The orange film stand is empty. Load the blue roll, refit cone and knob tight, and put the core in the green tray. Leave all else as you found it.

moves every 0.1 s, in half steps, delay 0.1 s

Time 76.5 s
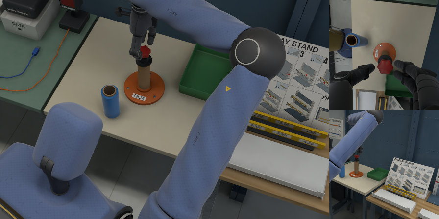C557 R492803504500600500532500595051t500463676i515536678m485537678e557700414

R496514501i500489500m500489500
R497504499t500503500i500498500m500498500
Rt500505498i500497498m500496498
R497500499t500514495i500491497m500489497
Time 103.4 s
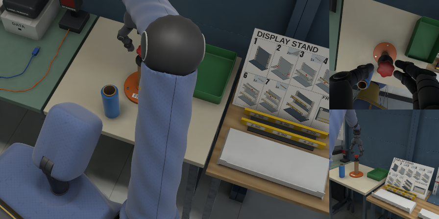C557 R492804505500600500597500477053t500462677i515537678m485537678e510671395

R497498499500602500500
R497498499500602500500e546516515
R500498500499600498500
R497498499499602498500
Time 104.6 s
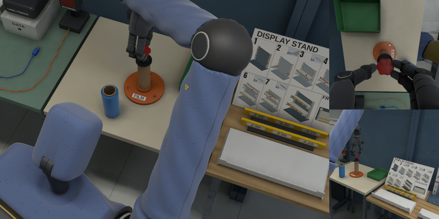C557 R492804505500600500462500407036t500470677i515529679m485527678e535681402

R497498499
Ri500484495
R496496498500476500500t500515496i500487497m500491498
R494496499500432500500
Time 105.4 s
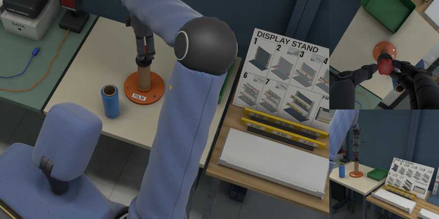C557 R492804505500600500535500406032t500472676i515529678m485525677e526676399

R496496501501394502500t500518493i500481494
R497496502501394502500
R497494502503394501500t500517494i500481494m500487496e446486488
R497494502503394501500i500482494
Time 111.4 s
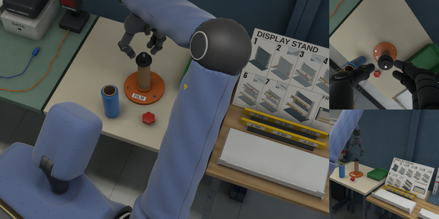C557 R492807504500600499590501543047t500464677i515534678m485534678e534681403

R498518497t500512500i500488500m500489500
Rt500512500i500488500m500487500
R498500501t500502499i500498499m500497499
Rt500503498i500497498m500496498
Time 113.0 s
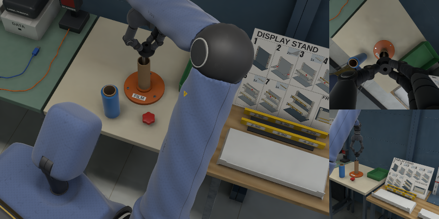C557 R496794500500600500590500543021t500478676i515521677m485523678e535675393

R571556434e564508462
R561574440500502500500e562516478
R549588451
R540594462
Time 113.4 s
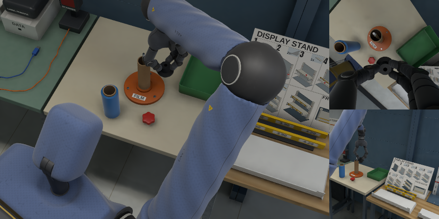C557 R512805486499600500590500543021t500478676i515521677m485522678e549676384

R531602470
R522606478
R512602485e526542547
R505592489e518538548
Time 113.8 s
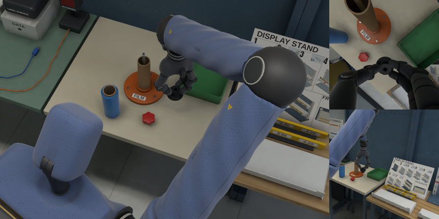C557 R519828479499600500591500542021t500478676i515521677m485522678e560684389

R501570494
R499546498
R497528499
R497518499
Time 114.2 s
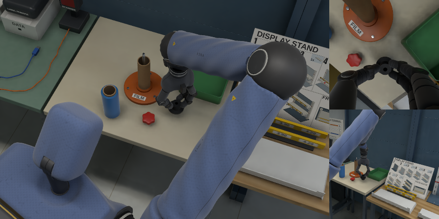C557 R521845478500600500591500542021t500478676i515521677m485522678e563691398

R497508499
hold
hold
Rt500507498i500495499m500493498
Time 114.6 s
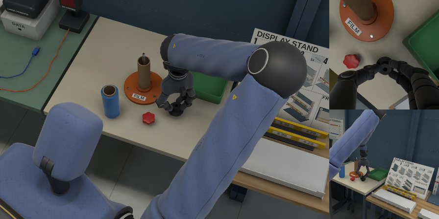C557 R520847478500600500591500542021t500478676i515521678m485523678e564693399

R497498499t500502499i500498499m500498499
R497496499t500499500i500501500m500501500
Rt500498500i500502500m500502500
Rt500497500i500503500m500503500
Rt500496500i500504500m500504500
hold
Rt500497500i500503500
R497492499t500495500i500505500m500504500
R496466501t500488500i500512500m500511500
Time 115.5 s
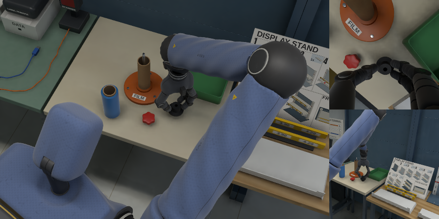C557 R520847478500600500591500542032t500472676i515526678m485528678e564692399

R492436506i500511500
R474412522e465466475
R454402540499502498500t500497501
R442402550
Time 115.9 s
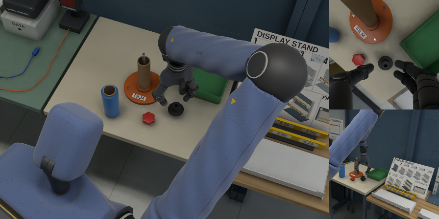C557 R518835480499600501591500542054t500461676i515538678m485538678e560687394

R438408555
R442418553
R444428549
R445436548
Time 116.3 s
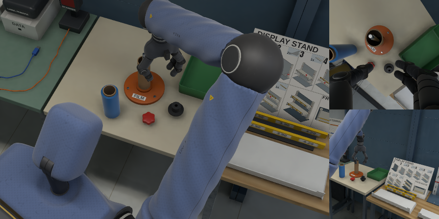C557 R506815491500600500591500542056t500460677i515538678m485539678e547681394

R447446547e448492523
R451472542e456502531
R457504536e472514540
R475544524e495524544
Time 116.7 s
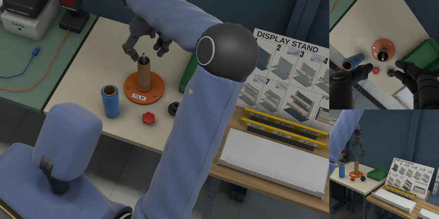C557 R495804501500600500591500542056t500460677i515538678m485539678e536679399

R491570508e515530541
R499568498e519528533
R498550497t500505500i500496500m500496500e515524523
R497528499t500513500i500489500m500488500e511516517
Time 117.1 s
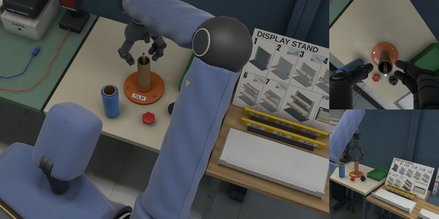C557 R492817504500600499591500542056t500460677i515538678m485539678e536684408

R497516499t500513500i500489500m500488500e508510512
R499506498t500507500i500489500m500489500e504506507
Rt500500499i500496501m500501500e502504503
R497500499t500504499i500500499m500498499
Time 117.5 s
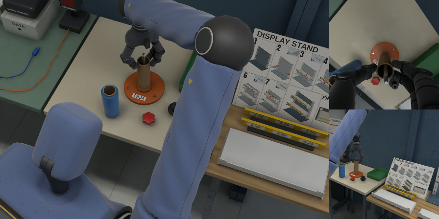C557 R492821504500600500591500542036t500470677i515528678m485529679e537686409

Rt500510497i500498498m500495498
Rt500513497i500494498m500491498
Ri500492498
R497494499m500490497
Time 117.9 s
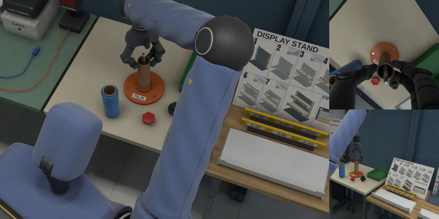C557 R492821504500600500591500542034t500472676i515528678m485530678e537686410

R497468499m500489497
R497436499t500511496i500492498
R496404498t500512496
R497384499
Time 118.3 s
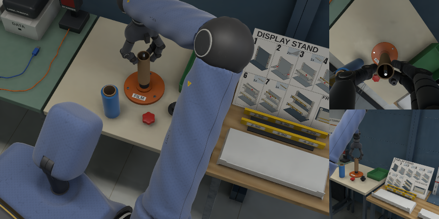C557 R492812504500600500591500542034t500473676i515528678m485530678e536684406

R497378499
R497378499
R499378503
R507390510
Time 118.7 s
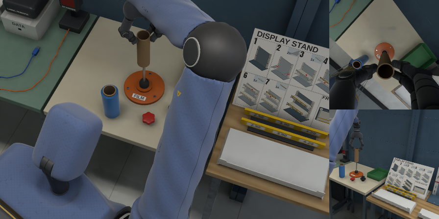C557 R492785504500600501591500542034t500473676i515528678m485530678e530675395

R536438536498504501500
R568494563498510501500
R581544571499512498500
R572570565501514497500
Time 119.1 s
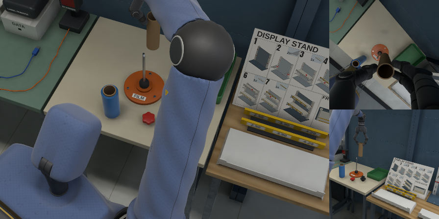C557 R503776514499600500593501537034t500473676i515528678m485530678e524674395

R558588551502514499500
R548598540502514499500
R537610531501514497500
R525616524501514497500
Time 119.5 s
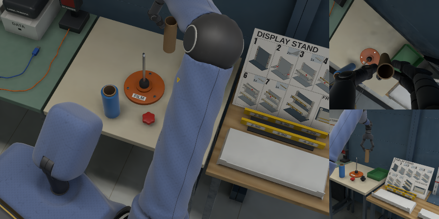C557 R515796525499600499596501527034t500473676i515528678m485530678e531683408

R514614514502512499500
R507604507502510499500
R501582502
R497556499502502499500
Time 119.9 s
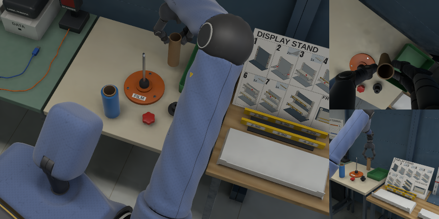C557 R519820528500600499598500519034t500473676i515528678m485530678e539694419

R496534498
R499520498
R499510498
R497502499
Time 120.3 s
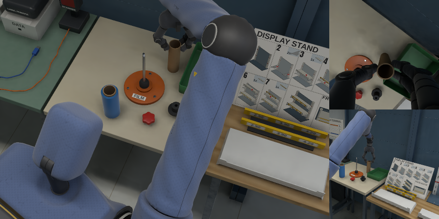C557 R519827528500600499598500519034t500473676i515528678m485530678e542698422

hold
hold
R497500499
R497502499
R497498499
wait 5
Rt500510497
Rt500505499i500496499m500495499
R497496499502502499500t500499500i500501500m500501500
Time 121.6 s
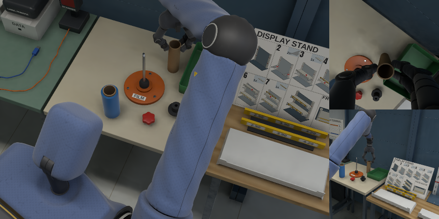C557 R519827528500600500598500519034t500473676i515528678m485530678e542698422

Rt500499500i500502500m500502500
R499496498t500498500i500503500m500503500
Rt500497500i500504500m500503500
R497496499t500494500i500505500m500504500
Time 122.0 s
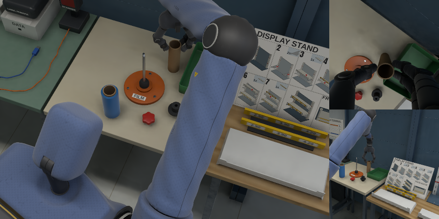C557 R519827528500600500598500518039t500470677i515531678m485533678e542698421

Ri500503500m500502500
Rm500499500
R497494499t500496500i500503500m500502500
R497470499t500488500i500511500m500511500
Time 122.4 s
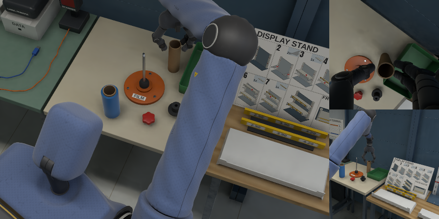C557 R519826528500600500598500518048t500464677i515534678m485535678e542698421

R495440496m500511500
R483414485i500508500
R468402473
R449414455
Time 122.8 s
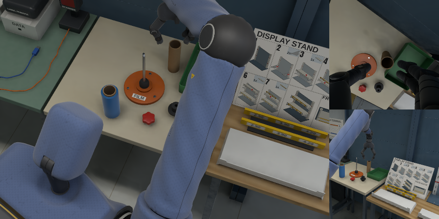C557 R517812526500600501598500518069t500453677i515545678m485545678e540693416

R430436438
R420454430
R414468425
R410484423
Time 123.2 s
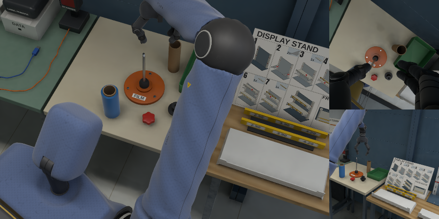C557 R499798510501600501598499518070t500453677i515545678m485545678e536681402

R410494423
R412504424
R413514423
R414528425e505500497
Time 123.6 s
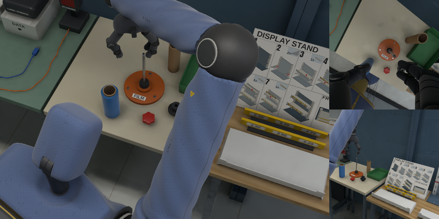C557 R483799495501600501598499518070t500453677i515545678m485545678e537678397

R416538428e504504507
R428552438e507514522
R442562449e507522532
R464558471e508522533
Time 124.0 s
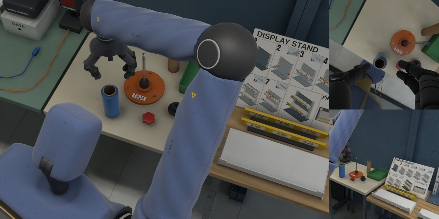C557 R467808480501600501598499518070t500453677i515545678m485545678e537679398

R482542488
R492522496
hold
hold
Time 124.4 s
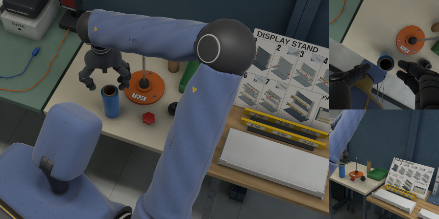C557 R464816477501600500598499518070t500453677i515545678m485545678e537682403

hold
hold
R503524501
R506548501
R504554502
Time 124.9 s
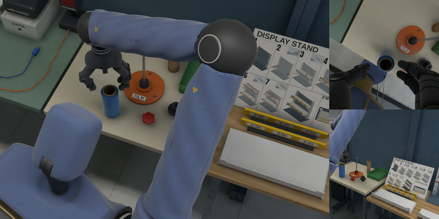C557 R464818477500600500598500518070t500453677i515545678m485545678e538683405

R500544500t500504500i500496500m500496500
R498530497t500512500i500488500m500488500
R496516498t500512500m500488500
R497506499t500503500i500499500m500499500
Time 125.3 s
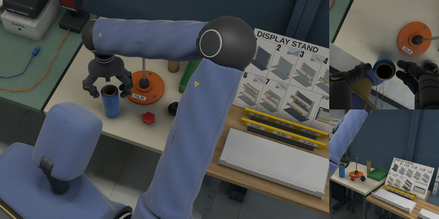C557 R465828477500600500598500518061t500457677i515541678m485541678e539688411

Rt500505498i500498499m500497499
Rt500511497i500493499m500492498
Rt500518495i500487497m500486497
Ri500487498
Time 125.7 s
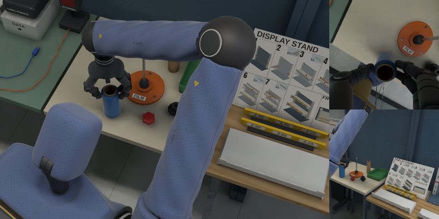C557 R465829477500600500598500518050t500464676i515536678m485536678e539688411

Rt500517495i500486497m500485497
R497492499
R498464501e499484477
R501430502e497470456
R505396504e499460443
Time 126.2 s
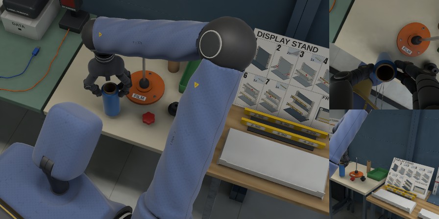C557 R465824477500600500598500518048t500465676i515535678m485535678e538687409

R511378512e495458438
R520376523e488460438
R530382531e481466446
R540388543e476470456
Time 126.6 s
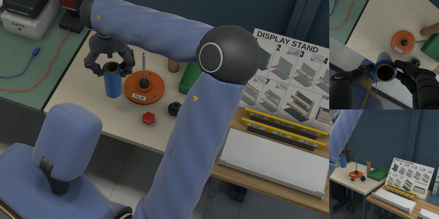C557 R469799481500600501598500518048t500465676i515535678m485535678e537677395

R549394552e469474468
R560408561e465480483
R567424568e460488498
R565454570e467498515
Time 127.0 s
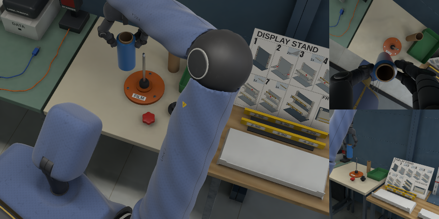C557 R482777493499600500598500518048t500465676i515535678m485535678e532672387

R557482561e478506524
R536508536e494510523
R514522514e505510516
R501518502e507506510
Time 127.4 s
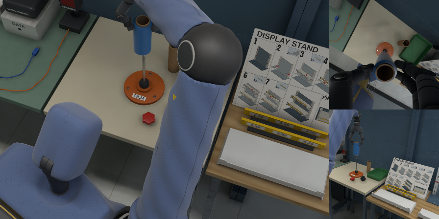C557 R492775504500600500598500518048t500465676i515535678m485535678e527672391

Re503502505
hold
hold
R496530501
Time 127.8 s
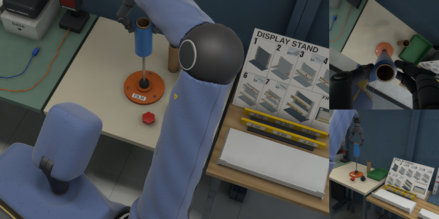C557 R492777504500600500598500518048t500465676i515535678m485535678e528673392

R496566501
R498596501
R497612499
R494614499
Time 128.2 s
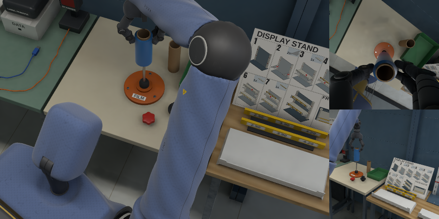C557 R493793505500600500598500518048t500465676i515535678m485535678e533677397

R494604499
R496580498
R497560499
R497548499e510522522
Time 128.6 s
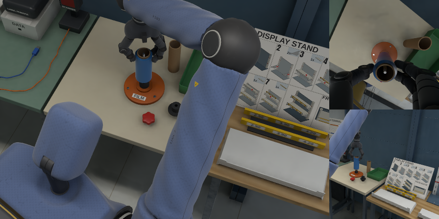C557 R492815504500600500598500518048t500465676i515535678m485535678e540686407

R497542499e508518519
R497530499
R497520499
hold
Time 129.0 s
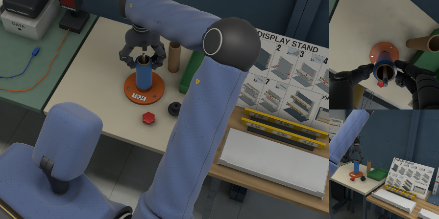C557 R492824505501600500598499518048t500465676i515535678m485535678e541690412

R496500498
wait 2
Rt500513497i500490498m500489498
R497498499t500504499i500496499m500496499
Rt500499500i500501500m500501500
R497498499t500498500i500502500m500502500
Rt500497500i500503500m500503500
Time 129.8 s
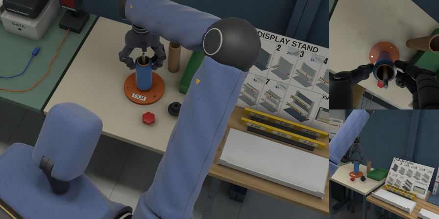C557 R492824504501600500598499518051t500463676i515536677m485537678e542690412

Rt500496500i500504500m500504500
Rt500495500i500505500m500504500
Ri500503500
R497492499
R497464499
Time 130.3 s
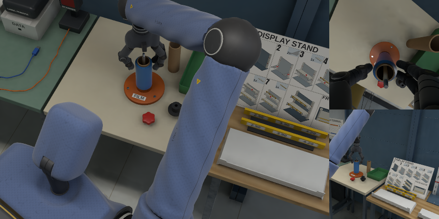C557 R492824504500600500598500518061t500458676i515541677m485541678e542690412

R497432499
R499402498
R503394493500498500500t500504500i500497500m500496500
R529438468i500496500m500495500
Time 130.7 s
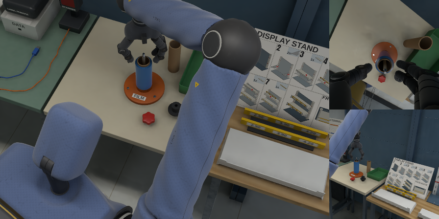C557 R492811504500600500598500518062t500457676i515541677m485541678e540685406

R560496441t500504500
R573546433t500504500i500496500m500496500e568504457
R570570435t500501500i500499500m500499500e568514469
R561584440t500507499i500495500m500495499e566524483
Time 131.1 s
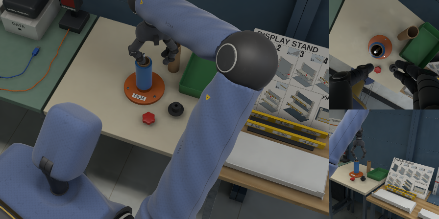C557 R503807494500600501598500519053t500462676i515537678m485537678e548681394

R555590445t500501500i500499500m500499500e562530492
R547592452t500507499i500495499m500495499e557534503
R541588461t500499501i500500501m500501501e550536510
R525570476t500498501e533532517
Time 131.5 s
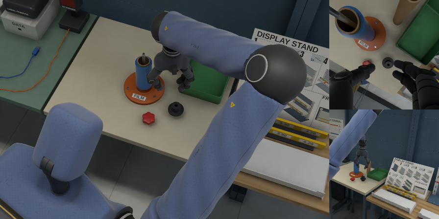C557 R518830481500600500598500519044t500467676i515533677m485533677e565689393

R509548489i500501501e519524518
R499524496e509514513
Re506506506
R499498498
